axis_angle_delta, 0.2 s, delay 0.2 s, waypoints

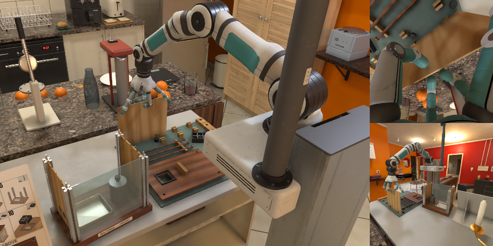R 761 106 207, 9 0 -100, 100 1 9, 28, tips 0 -22 132, 113 -36 129, 13 18 133, -13 18 132, -112 -36 129. Base. Camera -428 679 935, 70 -47 -53, -54 -84 5

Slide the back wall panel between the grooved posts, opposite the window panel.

position: 0.2 -0.1 -0.8; rotation: -0.51 0.86 0.08 0.3; gripper: 2.4; thumb: 0.0 0.3 0.0; index: 0.0 0.0 0.0; middle: -0.2 -0.3 -0.1; ring: 0.2 -0.2 -0.1; little: -0.1 0.0 0.0
base: 0.1 0.0 0.0
